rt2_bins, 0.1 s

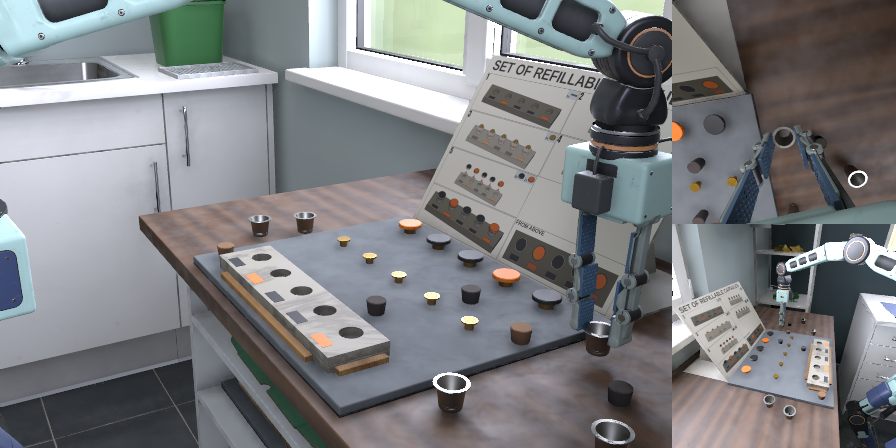R 609 -362 58, 0 0 -100, -1 -100 0, 36. Camera -34 -797 424, 53 77 -34, 82 -57 0

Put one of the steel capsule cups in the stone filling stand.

0 121 136 140 128 128 128 203
